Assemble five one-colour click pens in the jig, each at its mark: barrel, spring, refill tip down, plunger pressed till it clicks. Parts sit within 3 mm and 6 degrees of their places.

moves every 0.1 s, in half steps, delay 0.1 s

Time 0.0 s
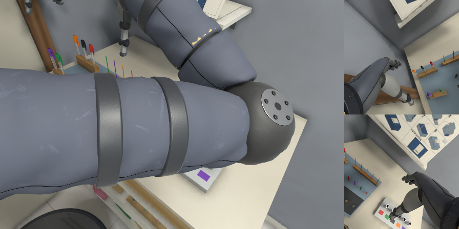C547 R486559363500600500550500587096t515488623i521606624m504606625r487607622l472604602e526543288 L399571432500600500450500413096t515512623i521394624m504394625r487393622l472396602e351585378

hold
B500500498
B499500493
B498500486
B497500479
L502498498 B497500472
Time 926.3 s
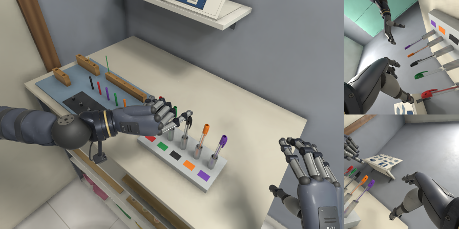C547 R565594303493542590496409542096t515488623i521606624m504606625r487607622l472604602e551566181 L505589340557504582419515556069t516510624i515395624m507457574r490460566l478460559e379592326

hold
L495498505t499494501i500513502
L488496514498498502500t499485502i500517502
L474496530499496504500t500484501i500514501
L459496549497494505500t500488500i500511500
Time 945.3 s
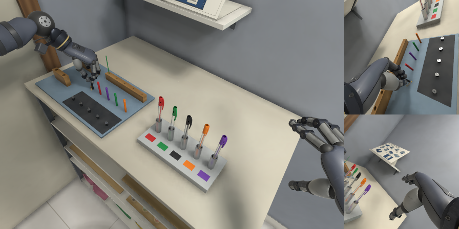C547 R565578301495568573495427568096t515488623i521606624m504606625r487607622l472604602e558542175 L433623406500600500401500488000t515460625i524446626m506448626r490460566l479461560e366575340

hold
hold
Lt500499500i500502500m500501500l501500499
Lr500499499
L500498500
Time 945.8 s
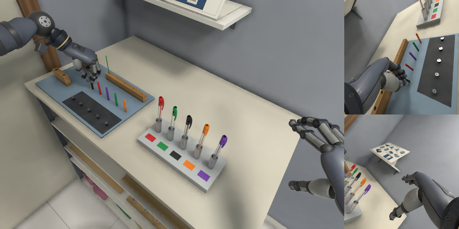C547 R565578301495568573495427568096t515488623i521606624m504606625r487607622l472604602e558542175 L433623406500600500401500488000t515461624i524445626m506447625r490460565l479461559e366575340

L500486500
L500470500
L505448495
L514430488
L533422475
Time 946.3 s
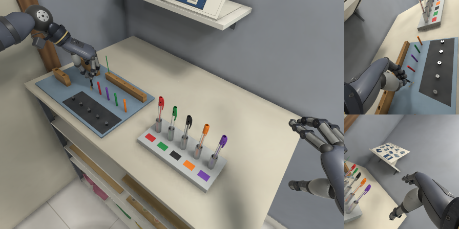C547 R565579301495568573495427568096t515488623i521606624m504606625r487607622l472604602e558542175 L433617405500600500401500488000t515461624i524446626m506448625r490459564l479461558e365573340

L547424465
L563438450
L574454443502500498500
L582464439
L580468440
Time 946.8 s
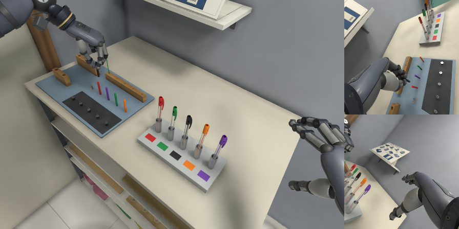C547 R565579301495568573495427568096t515488623i521606624m504606625r487607622l472604602e558542175 L447600395501600500401501488000t515461624i524446626m506448625r490459564l479461558e366571343

L580468440
L580468438
L582466437
L580466438
L580466440502500498500
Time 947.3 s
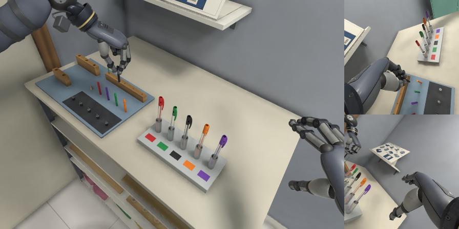C547 R565578301495568573495427568096t515488623i521606624m504606625r487607622l472604602e558542175 L468591378501600501401501488000t515461624i524446626m506448625r490459564l479461558e378574346

L580466440
L580466440
L580468440
L580476438
L582484437502500498500
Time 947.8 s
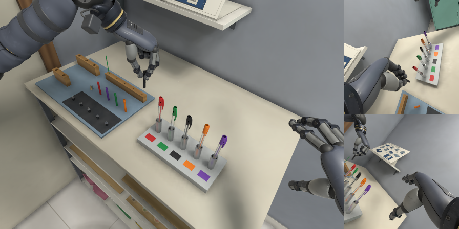C547 R565578301495568573495427568096t515488623i521606624m504606625r487607622l472604602e558542175 L490582362502600501401502488000t515461624i524446626m506448625r490459564l479461558e398575348

L583492435
L581498435
L574500443
L565500450
L547502463
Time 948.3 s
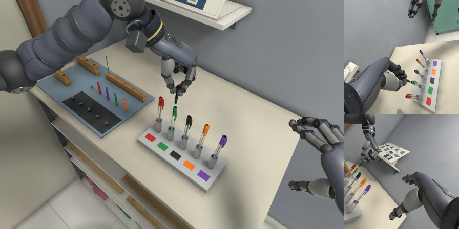C547 R565579301495568573495427568096t515488623i521606624m504606625r487607622l472604602e558542175 L511580345502600502401503487000t515461624i524446626m506448625r490459564l479461558e419575345

L529504478
L513504490
L504502497
hold
hold
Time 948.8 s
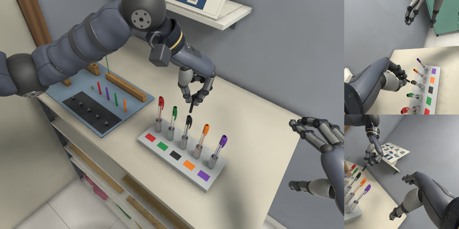C547 R565578301495568573495427568096t515488623i521606624m504606625r487607622l472604602e558542175 L519581339503600502401503487000t515461624i524446626m506448625r490459564l479461558e426575342

L494508501491500493500
L488514504482502488500
L489518506486502490500
L494518503
L500522498
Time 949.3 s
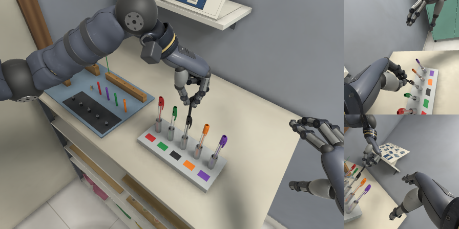C547 R565579301495568573495427568096t515488623i521606624m504606625r487607622l472604602e558542175 L518583339508599494401507488000t515461624i524446626m506448625r490459564l479461558e421578341

L503526495
L504524497
L502522500
L500522500503500504500
L500520498507500505500
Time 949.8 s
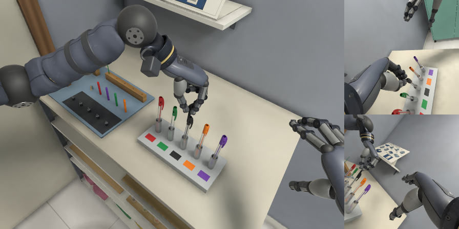C547 R565579301495568573495427568096t515488623i521606624m504606625r487607622l472604602e558542175 L518590339508599494401508488000t515461624i524446626m506448625r490459564l479461558e420581339

L502510498t500501500i499498500m500498500
Lt500505500i500493500m500493500r500500501l500500501
L500500500t500508500i501489501m500490500r500500502
Lt500507500i500493500m500491500l500500501
Lm500495500l500500501
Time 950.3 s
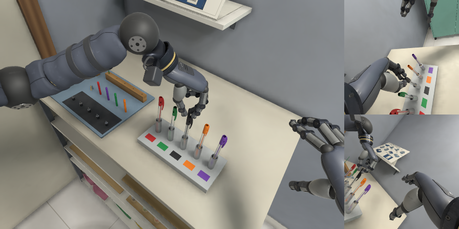C547 R565579301495568573495427568096t515488623i521606624m504606625r487607622l472604602e558542175 L518592339506600497401506488013t515467624i524438626m506440625r490459566l479461559e420581339

hold
hold
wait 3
Lt500495500i500506500m500504500
Lt500494500
Li500507499m500505500
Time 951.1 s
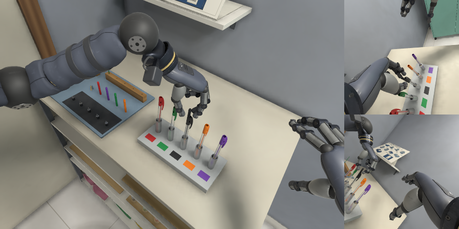C547 R565579301495568573495427568096t515488623i521606624m504606625r487607622l472604602e558542175 L518592339506600497401506488015t515468625i524438626m506437625r490459566l479461560e420581339

Lt500495500i500507499m500505500
Lt500495500i500506500m500505500
Lt500495500i500505500m500505500
Lm500505500
Lt500498499i499501499m500500499r500500499l500500499
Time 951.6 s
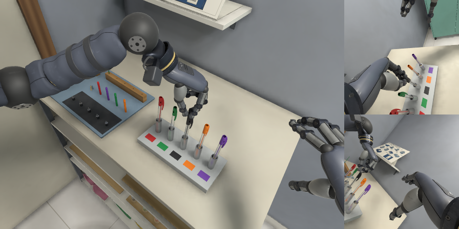C547 R565579301495568573495427568096t515488623i521606624m504606625r487607622l472604602e558542175 L518592339506600497401506488000t515461625i524448626m506445626r490459566l479461560e420581339

Lm500499499
hold
L500496500r500500499
L498492500l500500499
L500490500
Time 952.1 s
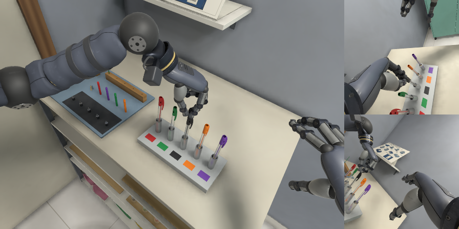C547 R565579301495568573495427568096t515488623i521606624m504606625r487607622l472604602e558542175 L518592339506600497401506488000t515460624i523448625m506444625r490459565l479461559e420581339

L500492500
L500490500
L500488498
L500488498
hold
